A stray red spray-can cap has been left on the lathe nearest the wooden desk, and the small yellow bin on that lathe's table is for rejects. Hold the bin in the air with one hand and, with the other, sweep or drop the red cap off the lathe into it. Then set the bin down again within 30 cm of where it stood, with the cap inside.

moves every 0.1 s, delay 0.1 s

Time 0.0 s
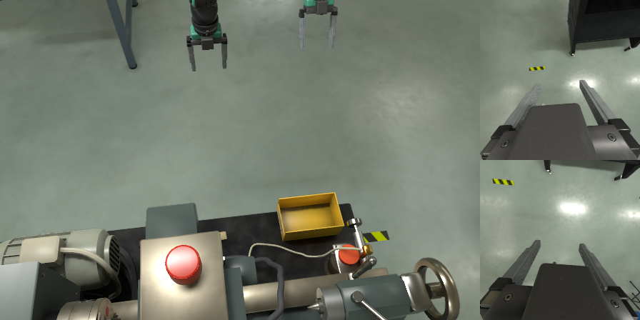C561 R477713449500600500401500488080e465609491 L560712469506588453401500488080e550628551

hold
B503500500
B512499500
B524498501
B536496501
B547495502
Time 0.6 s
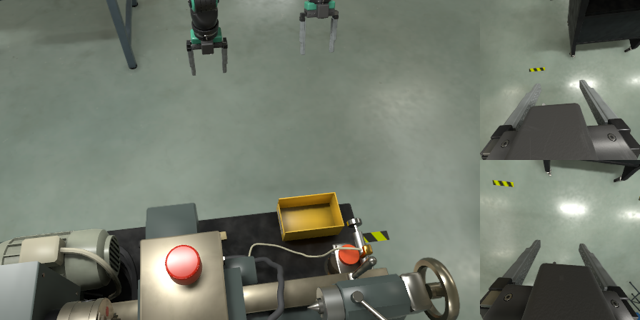C561 R478713441500600500401500488080e465609483 L560712461506588452401500488080e550628543

B556495502
B563495502
B567494502
B570493502
B570493502
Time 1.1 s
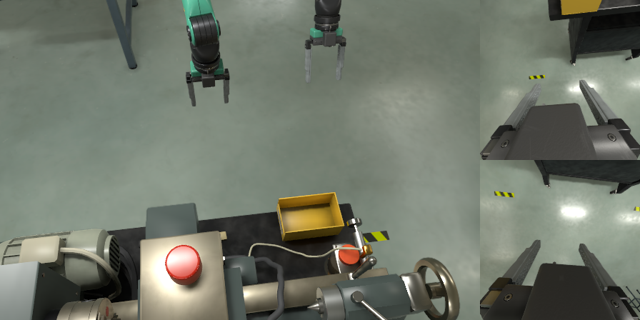C561 R479713409500600500401500487080e467609451 L562712430506588452401500487080e551628512

B567494502
B562495502
B555495502
B547495502
B536496501
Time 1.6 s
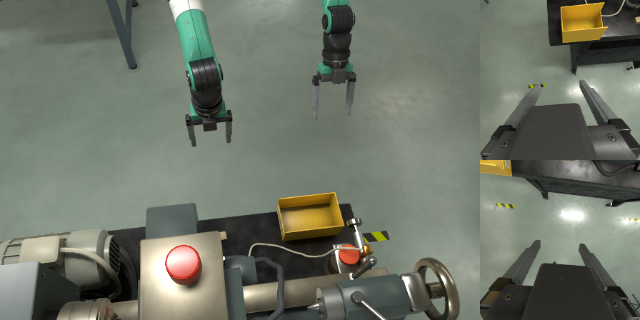C561 R481713378500600500401500486080e468609420 L563712399507588452401500486080e552628482

B525498501
B512499500
hold
hold
hold
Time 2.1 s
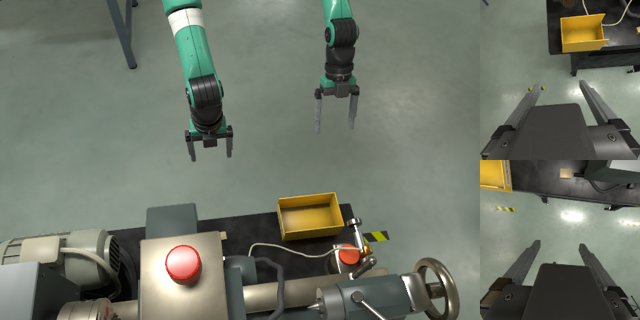C561 R481713372500600500401500486080e468609413 L564712393507588453401500486080e552628475

hold
hold
R500501500 L500501500
R500504500e500504500 L500504500e500504500
R500509500e500510500 L500510500e500510500
R500517500e499519502 L500517500e500517500
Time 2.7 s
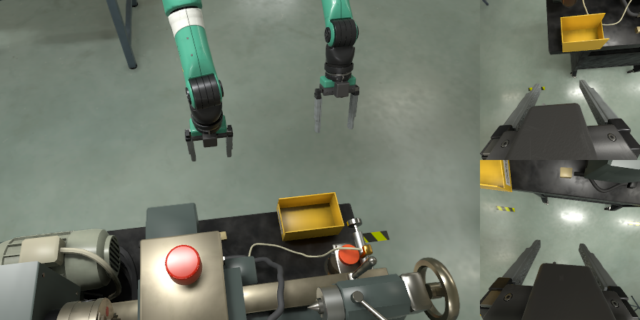C561 R481714372500600500401500486080e469609413 L564713393507588452401500486080e552629475

R500524500e501519497 L500523500e500523500
R500530500e502521495 L500529500e500526498
R500534499e501524496 L500534500e500528497
R500534499e500527499 L500534500e500529497
R500531499e500529500 L500531500e500529499
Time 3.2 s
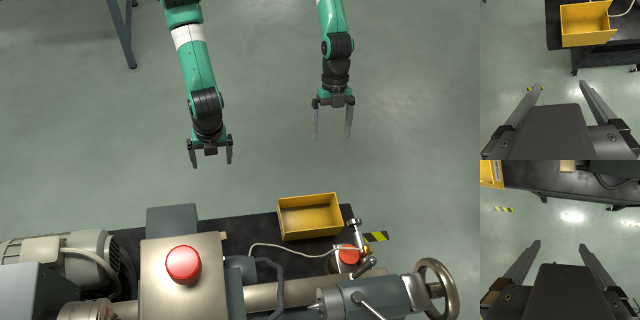C561 R481725372500600499401500486080e469617412 L564724393507588453401500486080e552638474

R501531498e500529500 L500529500e500529500
R501530498e500529500 L500528500e500529500
R501531499e500529501 L500530500e500529500
R500530499e500529500 L500529500e500529500
R500531499e500529500 L500530500e500529500
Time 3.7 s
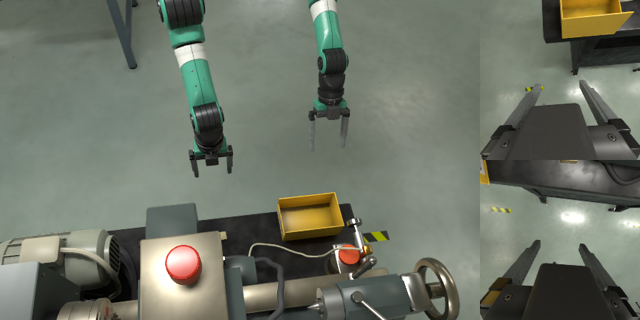C561 R481739372500600499401500486080e469632412 L564738393507588453401500486080e552653474

R500531499e500529500 L500529500e500529500
R501530499e500529500 L500529501e500529500
R501530499e500529500 L500529500e500529500
R501530498e500529500 L500528500e500529500
R500529498e500529500 L500527500e500529501
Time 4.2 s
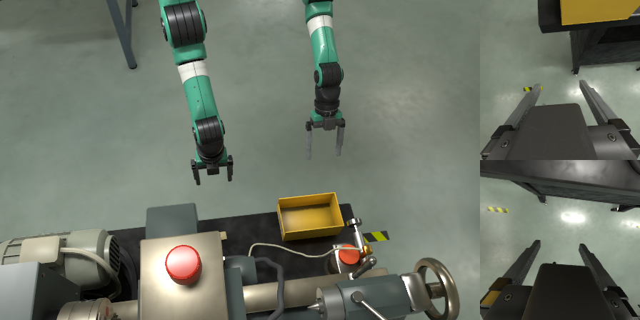C561 R481751372500600499401500486080e469644412 L564751393507588453401500486080e552665474

R500525499e499531503 L500524500e500529503
R500519499e498529506 L500519501e500523503
R500512500e498520505 L500511500e500515502
R500505500 L500505500
hold
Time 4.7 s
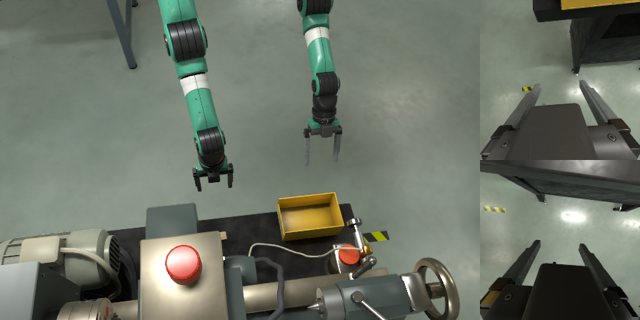C561 R481759372500600500401500486080e468654413 L564758393507588453401500486080e552674475

hold
hold
hold
R501501495497500499500 L500498497
R502502490493499498500 L500495494499500500500
R503500482487499496500 L500490490498500500500
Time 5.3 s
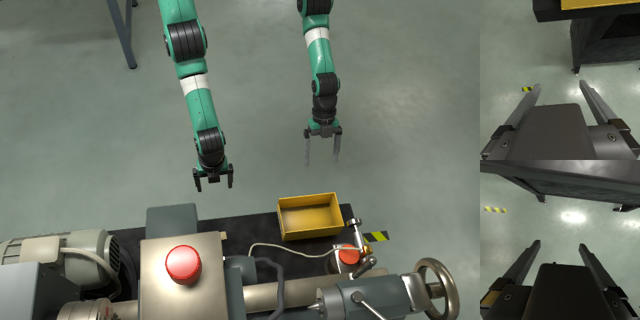C561 R482759371501600497401500486080e468656415 L564757392507588452401500486080e552674475

R503496479482498495500 L500486487497500499500
R502488477479498494500 L501484485496500499500
R501480478477498494500 L501483483496501499500
R500470480477498494500 L501483483496501500500
R499462482477499495500 L500483483496500500500
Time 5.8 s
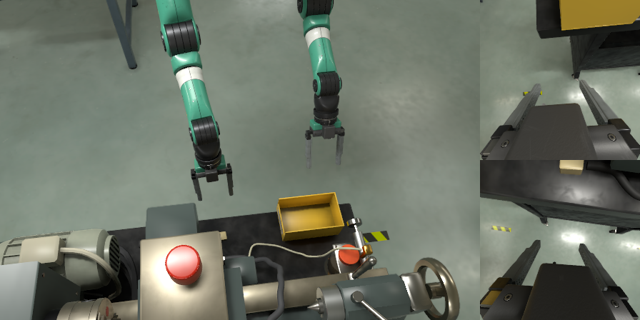C561 R482753362509595470402504483080e462668433 L564751386507585448401500487080e552674474

R498453483477499495500 L500483483497500500500
R497447483477499496500 L500483483497500499460
R496440483476499496500 L500483482496500499460
R495435483477500496500 L500484483496500499460
R494432482478500496500 L500483483
